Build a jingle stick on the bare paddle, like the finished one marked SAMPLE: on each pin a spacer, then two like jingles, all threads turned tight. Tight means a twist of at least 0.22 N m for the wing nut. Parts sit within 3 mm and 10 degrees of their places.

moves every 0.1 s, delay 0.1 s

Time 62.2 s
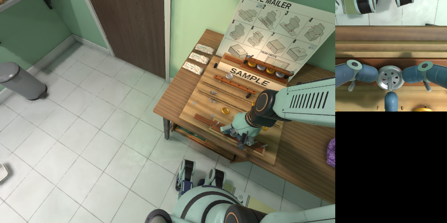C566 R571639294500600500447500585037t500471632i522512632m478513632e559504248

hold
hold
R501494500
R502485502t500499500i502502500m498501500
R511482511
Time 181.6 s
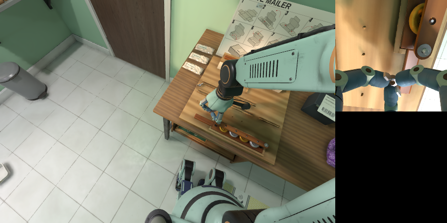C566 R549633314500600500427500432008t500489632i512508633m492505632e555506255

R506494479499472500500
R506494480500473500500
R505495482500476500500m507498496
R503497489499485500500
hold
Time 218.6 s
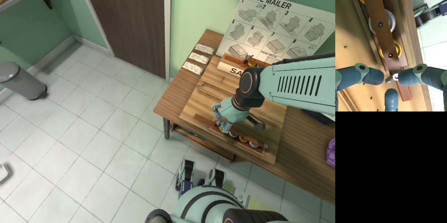C566 R557628303500600500405500468021t500481632i516509632m484510632e556502243

R499501501500481500500
R499501502500483500500
R499500501500490500500
hold
R500500500
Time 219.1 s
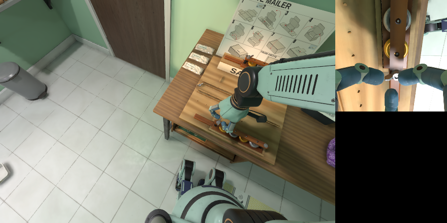C566 R556628304500600500415500447021t500481632i516509632m484510632e556503244

hold
R500501500
R500506499500502500500
R500510499500504500500
R500510500
R500507500500503500500
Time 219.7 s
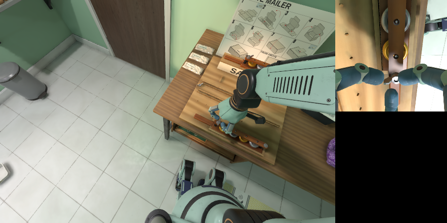C566 R556630303500600500414500449021t500481632i516509632m484510632e556503245

R501504500500511500500
R501501499500520500500
R501500498500524500500
R501500498500525500500
R500500498500525500500
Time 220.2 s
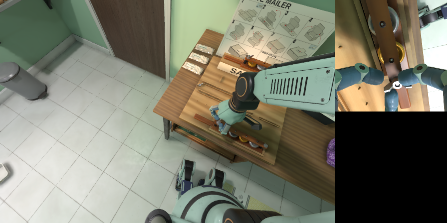C566 R557633303500600500404500474021t500481632i516509632m484510632e556504247

R500500498500525500500
R500500498500525500500
R500500498500525500500i500501500m500499500
R499500498500525499500
R499500498500525499500
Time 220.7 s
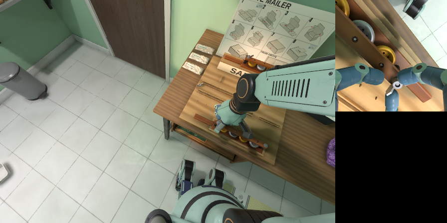C566 R557633302500600500403500526021t500481632i516508632m484511633e556503246

R499500498500525500500i500502501m500498500
R499500498500526500500
R499500499500525500500m501497499
R499500499500525500500
R499500499500525500500
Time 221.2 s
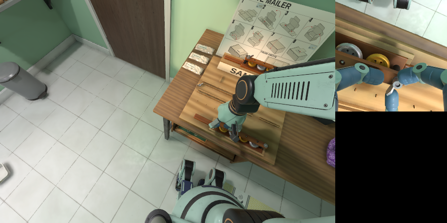C566 R556632301500600500423500564022t500481632i516508633m483510633e556503245

R498500499500525500500i499503500m501497499
R498500499500525500500
R498500499500525500500m501496499
R498500499500525500500
R498500499500525500500i499504500
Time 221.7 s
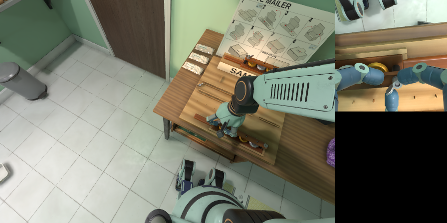C566 R555632300500600500462500592022t500481632i516508633m483510633e556503245

R498500499500526500500
R498500500500525500500i499504501m502496498
R498500500500525500500m502495498
R498500500500526500500i499505501
R498501500500525500500
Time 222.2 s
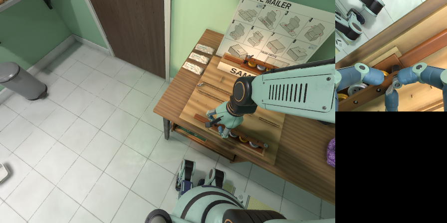C566 R554632300500600500509500600022t500481632i516508633m483511633e556503245

R499501501500525500500
R499500501500526500500i498506500m503494497
R498500501500526500500
R498500501500526500500i498507500
R499500501500524500500m503493496
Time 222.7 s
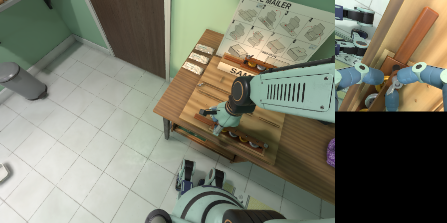C566 R553632301500600500554500584022t500481632i517507632m483511633e556503245

R499500501500518500500i497508500m503492496
R499500500500512500500m503491496
R500500500500510500500i497509501m503490496
R500500500500509500500m504489496
R500500500500509500500i497510501
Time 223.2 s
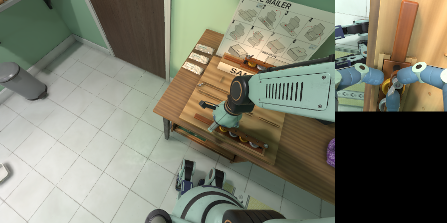C566 R553632301500600500577500564023t500481632i517507632m483513633e556503245

R500500500500509500500i496510501m504488496
R500500500500509500500
R500500500500510500500i496511500m504487495
R500500500500510500500
R500500500500496500500i496512500m505486494
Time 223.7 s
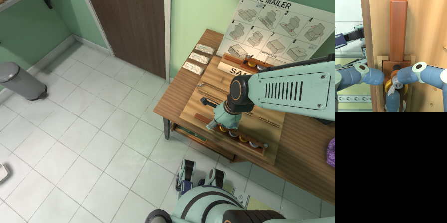C566 R552632301500600500587500549022t500481632i517507633m483512633e556503246

Ri495512500m505486494
Rm505486494
Ri496511500
hold
R500500499500496500500i496512500
R501500498500486500500m506486493
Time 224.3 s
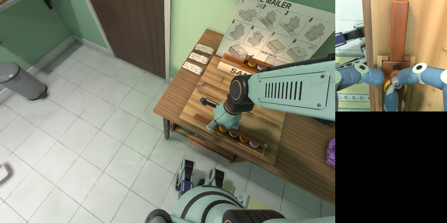C566 R552632301500600500584500555022t500481632i516508632m483510633e556503246

R501500498500479500500
R501500498500477500500
R502500499500476500500
R502499499500476500500i498508501
R501499499500476500500m505492494
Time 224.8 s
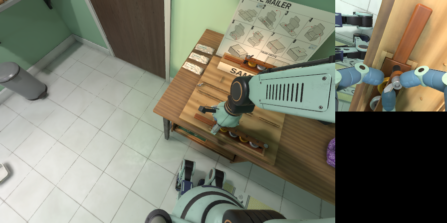C566 R553633301500600500557500582020t500481632i514513632m484505632e556503245

R501500499500476500500i498507501m504493495
R502500499499476500500i498505500m504497496
R502499499499476500500i499503500m503499497
R501494500500481500500i500501500m502501499
R500486500i501497500m501503500
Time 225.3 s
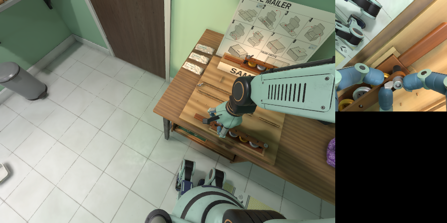C566 R554632300500600500513500599020t500481632i512519633m486500628e556503245

R500485500500487500500i502493500m498506503
R500491500500467501500i503492499m497507504
R500498500500452501500i502494499
R500500500500448500500m498503502
R500500500500447500500
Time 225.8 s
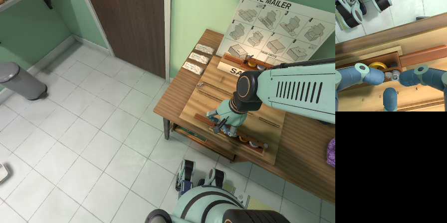C566 R554627300500600500463500593020t500482632i515511632m485508632e556502240

R500500500500446500500
R500500500500447500500
R500500500500447500500
R500500500500459500500
R500500500500481500500
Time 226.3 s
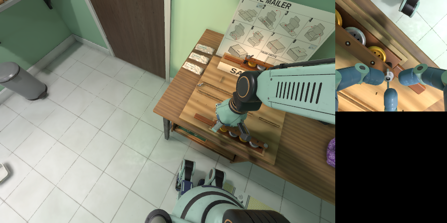C566 R554627300500600500400500510021t500482632i516510632m484509632e556502240

hold
R500500500500500500500
hold
hold
R499498506500501500500t500497500i503501500m497502500
R497497515500502500500
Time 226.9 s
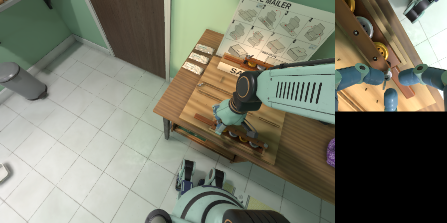C566 R554627301500600500400500501022t500481632i516510632m483509632e556502241

R494502526500504500500t500497500
R492508536500505500500
R491511543500506500500
R491511545500507500500
R491511545500507500500
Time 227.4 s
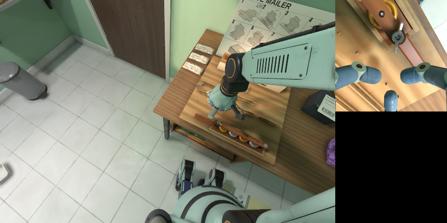C566 R550630318500600499400500510027t500478632i519511632m481511632e555506254

R490512546501507500500
R490512545501507500500
R491511545501507500500
R491511544501507500500
R491511541501507500500
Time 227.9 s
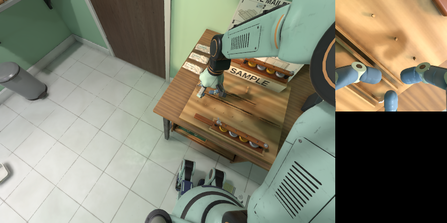C566 R545636343500600499403501523027t500478632i519511632m481511632e553518275

R493508533501505500500
R495506524501504500500
R497503511
R499501504
hold
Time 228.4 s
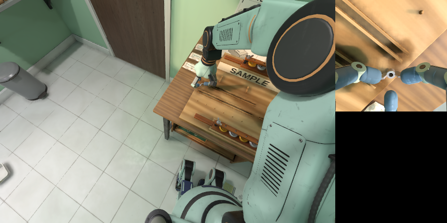C566 R542640357500600499405501530027t500478632i519511632m481511632e550527286

hold
R500502499
R500504499
R500507499
R500508500
R500509500
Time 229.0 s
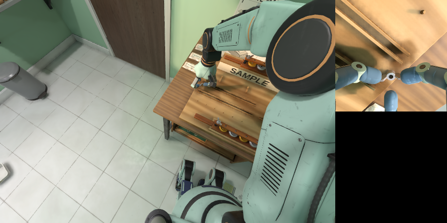C566 R542641356500600500405500530027t500478632i519511632m481511632e550528287

R500509500t500506500i496498500m504498500
R500507500
R500504500t500505500i496498500m504498500
Rt500504500i496497500m504498500
Rt500503500i496497500m504498500
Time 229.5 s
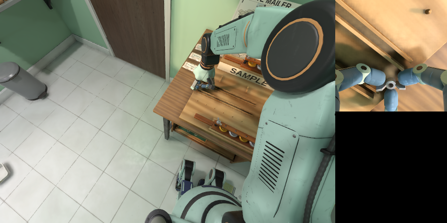C566 R541645356500600500405500530018t500484632i515509632m485509632e550529288

Rt500504500i496497500m504498500
Rt500504500i496498500m501500500
Rt500499500i495498500
Ri495498500
Rt500501499i499499499m502499499
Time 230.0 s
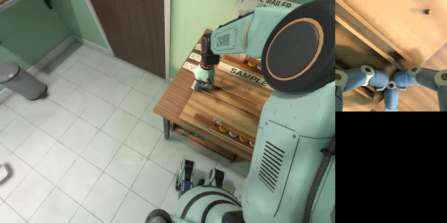C566 R541645356500600500405500530011t500487633i511506633m487508633e550529288

Rt500505498i497498497m505497497
Rt500507497i494497495m507496495
Rt500506497i493497495m508495495
hold
R501499499501499501500
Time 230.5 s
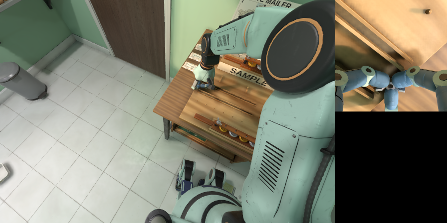C566 R541645356500600500405500530008t500489632i509505632m487508632e550529288

R503492496
R507486491500498500500
R515487479500494500500
R523490468500491500500
R527493462499490500500
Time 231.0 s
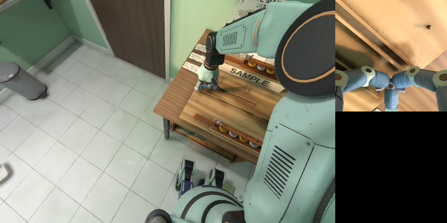C566 R547640349499600501403499524008t500489632i509505632m487507632e554522280

R528494460499489500500
R528494460499489500500
R528493460500489499500
R528493460500489499500
R528494460499489500500
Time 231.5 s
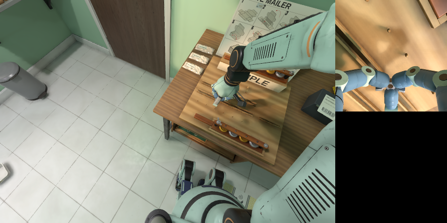C566 R562637327500600501400500503008t500489632i509505632m487507632e559511264

R528494460499489500500
R529494460499489500500
R529494459499489500500
R529494460499489499500
R528494461499489499500
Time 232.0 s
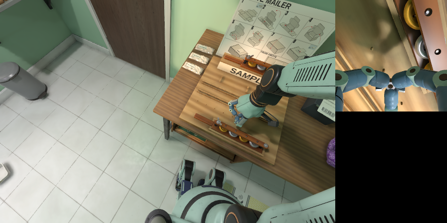C566 R577634307499600501401499484008t500489632i509505632m487507632e561506252

R529493460499489500500
R528493460499489500500
R526494464499490499500
R521496471500492499500
R515497480499495499500
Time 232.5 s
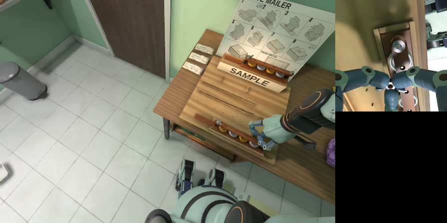C566 R593630284499600501407499463008t500489632i509505632m487507632e558502239

R508498489499497499500
Rt500505496i494498496m508496495
hold
hold
R501501500
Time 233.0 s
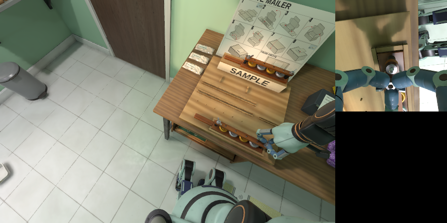C566 R596630280500600500409500459008t500489632i509505632m488508632e557501238

R503502498
R504502497
R504502497501500499500
R503503497
R501505498
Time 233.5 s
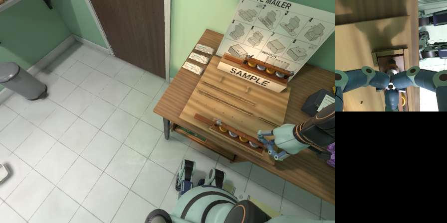C566 R598631279501600501409501459008t500489632i509505632m488508632e558502239

R501506499
R500506500
R500505500
R500500500
hold
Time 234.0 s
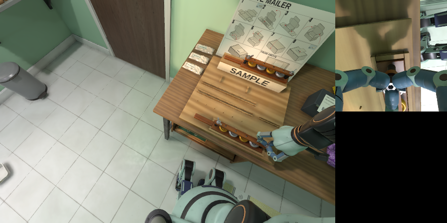C566 R598633279501600501409501459008t500489631i509505631m488508632e559502240

Rt500504498i495498498
hold
Ri494498497
hold
R500500500500501500500
